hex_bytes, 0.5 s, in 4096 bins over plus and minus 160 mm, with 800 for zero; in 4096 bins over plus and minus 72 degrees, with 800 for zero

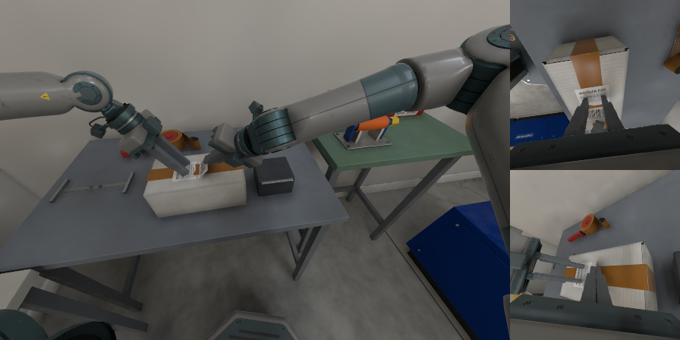R -135 356 406, -67 63 39, 72 69 13, 0. L -209 372 394, 46 88 9, -17 0 98, 31. Base. Camera 503, 0 70 72, 100 0 0

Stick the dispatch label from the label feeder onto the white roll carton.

8037AC80A7F98007FBD66800804803800800800C22800800800
